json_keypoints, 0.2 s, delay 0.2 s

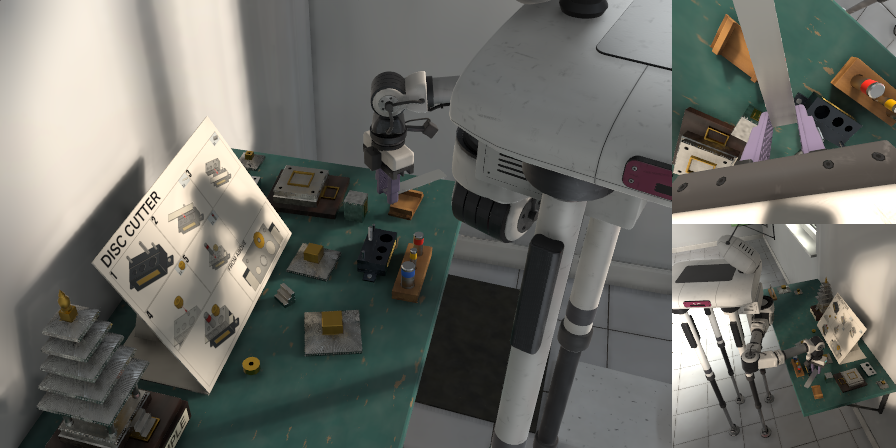R 542 -213 94, 0 -1 -100, -88 47 -1, 29. Base. Camera -54 838 1021, 44 -63 -64, -84 -55 -3
{"arm": {"points": [541.5, -211.8, 214.5, 563.4, -224.1, 94.6, 520.1, -201.4, 94.3]}, "base": [0.0, 0.0, 0.000]}

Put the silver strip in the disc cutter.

{"arm": {"points": [547.7, -192.9, 231.4, 557.6, -210.0, 111.6, 538.2, -177.4, 111.3]}}
